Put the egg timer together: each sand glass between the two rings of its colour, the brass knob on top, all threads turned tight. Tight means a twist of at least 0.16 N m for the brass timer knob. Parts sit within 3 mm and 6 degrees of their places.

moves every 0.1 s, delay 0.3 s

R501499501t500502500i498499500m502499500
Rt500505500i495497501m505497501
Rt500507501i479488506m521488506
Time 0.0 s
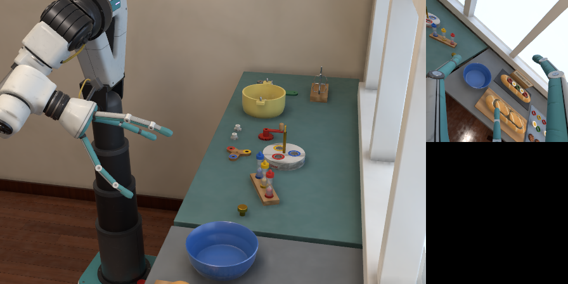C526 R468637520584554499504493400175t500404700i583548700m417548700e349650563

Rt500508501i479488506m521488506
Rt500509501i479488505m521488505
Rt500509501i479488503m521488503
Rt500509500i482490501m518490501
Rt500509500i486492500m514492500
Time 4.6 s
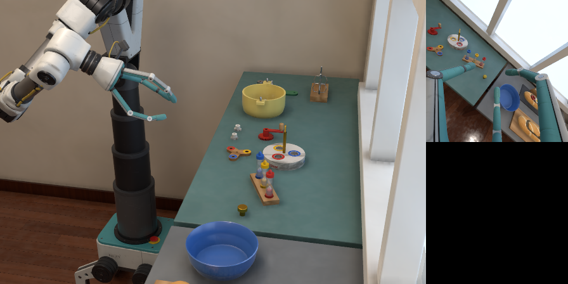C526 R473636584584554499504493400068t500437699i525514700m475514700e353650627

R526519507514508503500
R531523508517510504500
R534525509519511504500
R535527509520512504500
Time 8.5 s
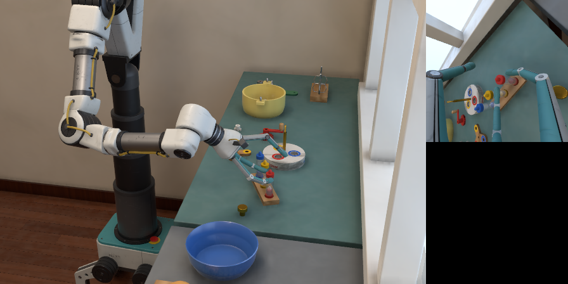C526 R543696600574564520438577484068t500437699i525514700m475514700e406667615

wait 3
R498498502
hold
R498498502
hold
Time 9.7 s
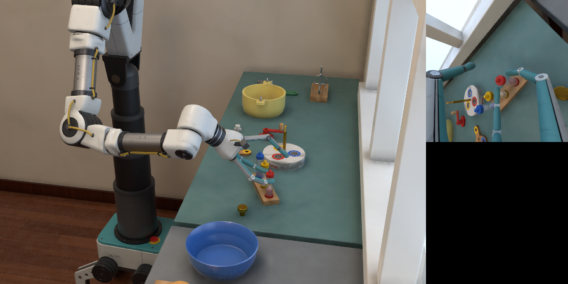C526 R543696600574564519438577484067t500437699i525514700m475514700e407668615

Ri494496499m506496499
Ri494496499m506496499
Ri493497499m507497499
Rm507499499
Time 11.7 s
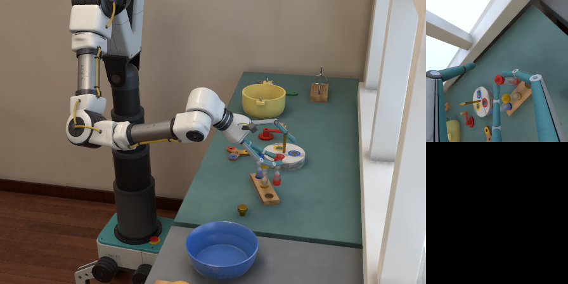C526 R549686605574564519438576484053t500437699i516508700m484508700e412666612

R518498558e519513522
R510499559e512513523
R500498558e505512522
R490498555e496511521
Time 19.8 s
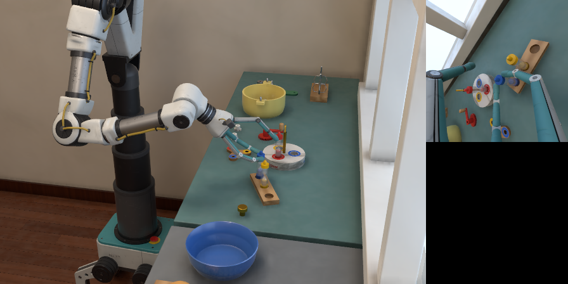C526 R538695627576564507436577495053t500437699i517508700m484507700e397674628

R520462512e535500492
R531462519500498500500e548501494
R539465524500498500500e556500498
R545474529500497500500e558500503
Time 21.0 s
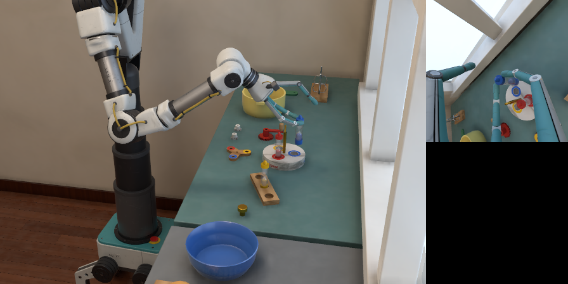C526 R571676648575565511436576491053t500437699i517508700m484507700e437673630

R487518516500499499500e482508508
R492510509
R496504504
hold
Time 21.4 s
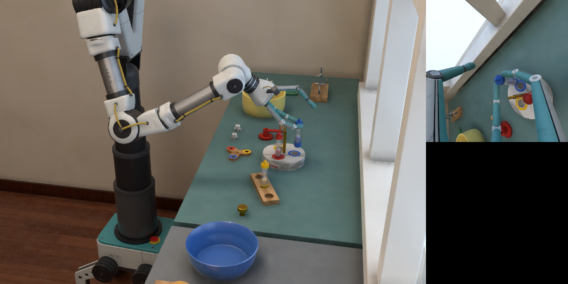C526 R570684658575564512436576489053t500437699i517508700m484507700e436676636

hold
hold
R499501502
R498505502
R498509502
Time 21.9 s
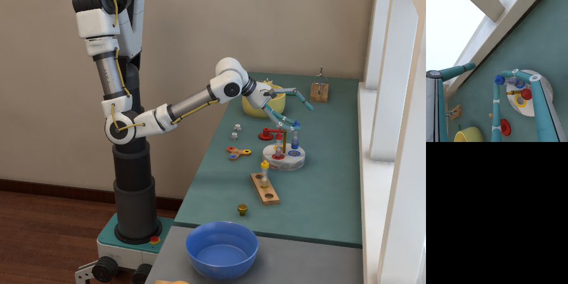C526 R569686659576564513437577490053t500437699i517508700m484507700e433677637

R498511501
R499512501
R499513501
R499511501
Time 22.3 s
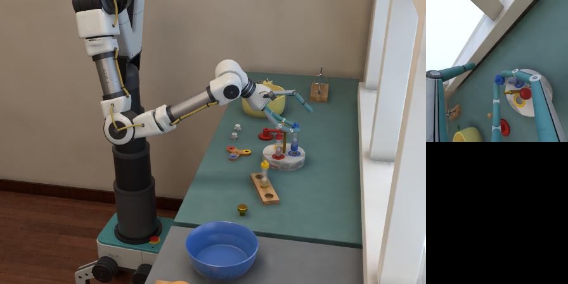C526 R568688659576564513437577490053t500437699i517508700m484507700e432678638

R499509501
hold
hold
hold
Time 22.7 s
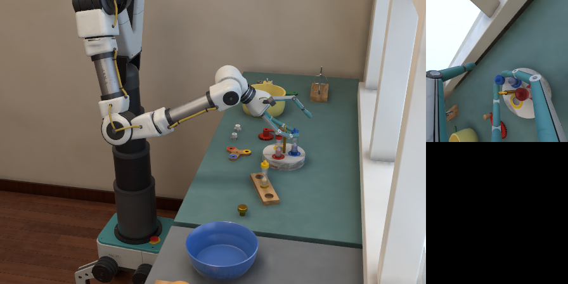C526 R568692659576564513437577490053t500437699i517508700m484507700e430678638

Ri506503500m494503500
Ri505503499m495503499
hold
Ri506504500m494504500
Rm495504500
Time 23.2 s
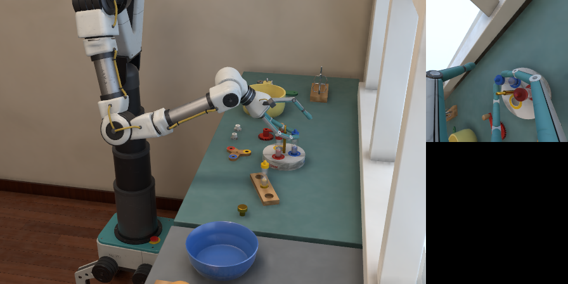C526 R568694659576564513437577490054t500437699i517508700m483508700e430678638

Ri503503500
Rm499502500
Ri500501500
hold
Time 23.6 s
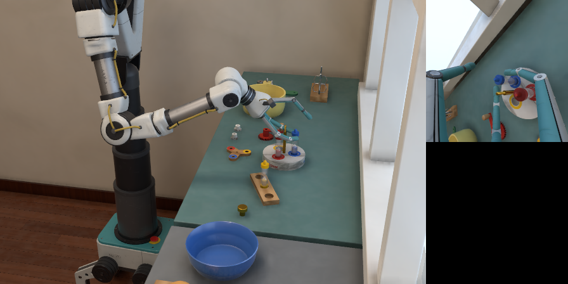C526 R568694659576564513437577490065t500437699i524512700m476512699e430678638

hold
hold
hold
hold
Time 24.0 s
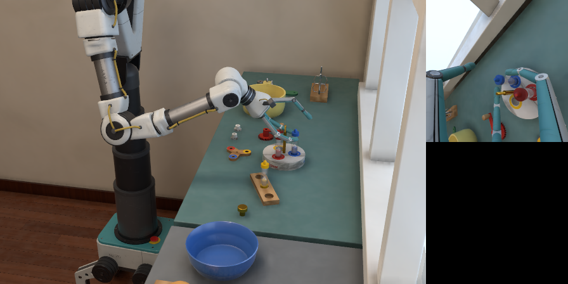C526 R568694659576564513437577490067t500437699i525514699m475514699e430678638

R499495502
R499489502
R498479502
R495469502
R488462501499501500500
R481460499499503500500e502497495
R472466491500504500500e491499492
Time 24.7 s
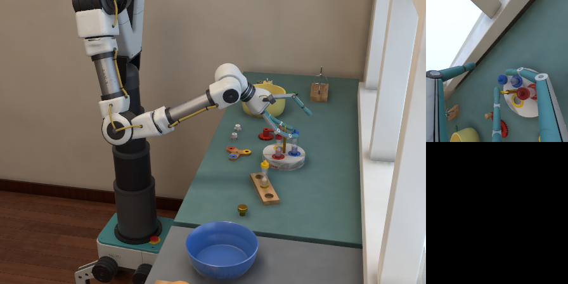C526 R568691659576564513437577490067t500437699i525514700m475514699e431678638

R465476482500504500500e479499488
R459487471500504501500e466498482
R457493465500503501500e458496480
R455497462500504500500
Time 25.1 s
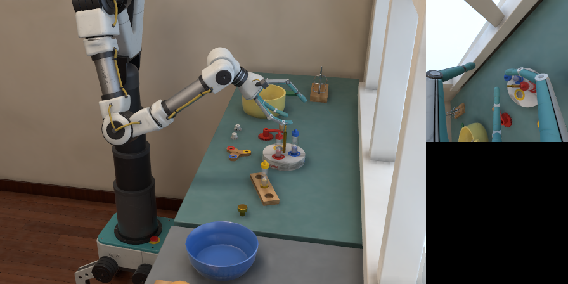C526 R563678658576564511437577491067t500437699i525514700m475514699e431677636

R456500462500504500500
R459503461499504500500
R465507460499504500500
R475515457499504500500
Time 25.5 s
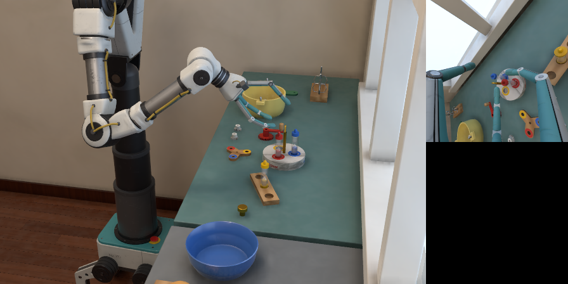C526 R546675645576564507436577494067t500437699i525514700m475514699e418676630

R483522456500504500500e466492494
R490526456500504500500e474494497
R494527459500504500500e480495499
R496522468e486496498
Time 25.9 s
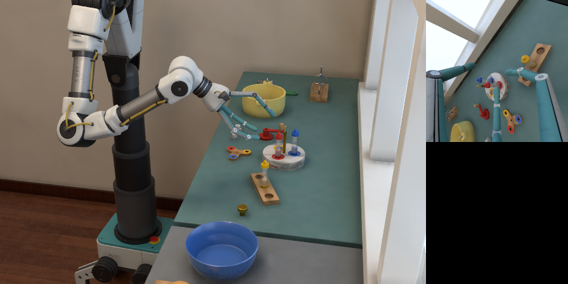C526 R535678630577564503436577497067t500437699i525514700m475514699e401673625

R497515478499502500500e491497498
R498507489
R499502496
hold
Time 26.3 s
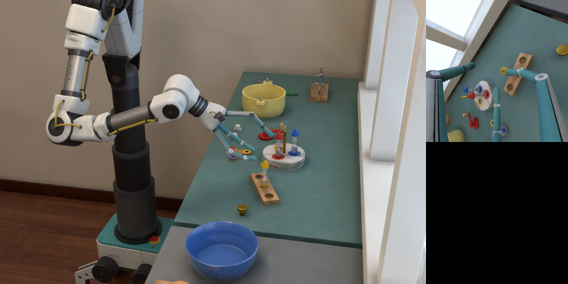C526 R533687616577564501436577500067t500437699i525514700m475514699e394671624

hold
hold
R503502502
R507505502
R512509501
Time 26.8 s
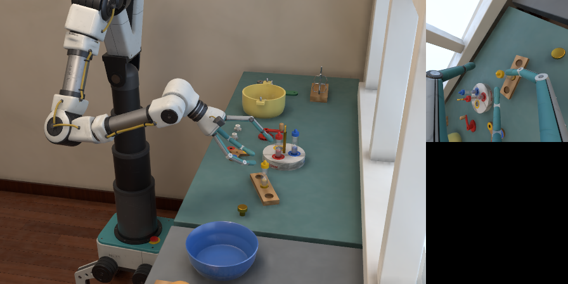C526 R532689614576564500436576500067t500437699i525514700m475514699e393671624

R515512501
R516512501
R514511502
R511509502
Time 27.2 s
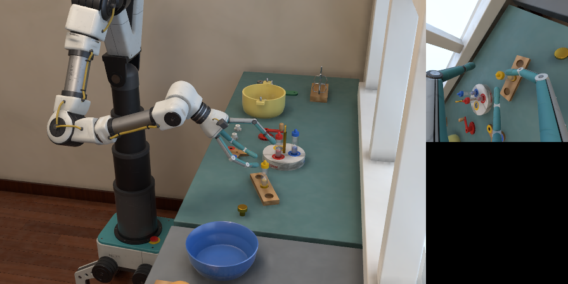C526 R535691614576565500435576500067t500437699i525514700m475514699e395671624

R508506502
hold
hold
hold
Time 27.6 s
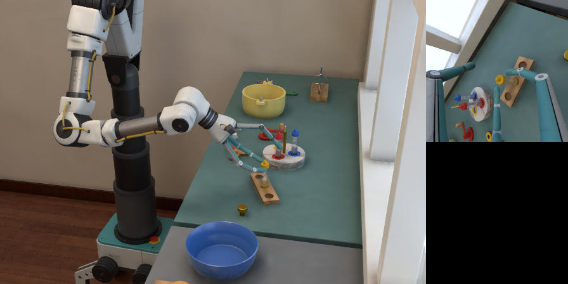C526 R540696614576564500436576500067t500437699i525514700m475514699e399673625

hold
Ri493496499m506497500
hold
Ri493496499m506497500
Ri493497500m507496500
Ri494497499m507496499
